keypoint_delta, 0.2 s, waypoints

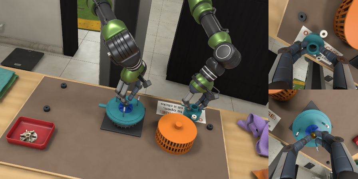R 51 620 668, -6 100 -7, -75 -10 -66, 8, tips 0 -13 145, 12 12 147, -12 12 146. L 316 669 709, 5 100 2, -93 5 -36, 26, tips 0 22 145, 12 -21 146, -12 -21 146. Base. Camera 740, 8 65 75, 99 -12 0

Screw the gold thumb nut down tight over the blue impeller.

R494500507498501502523498477t500500500i500501500m500500500 L500500501514499505486500494t500492497i500508498m500506498 B500500500
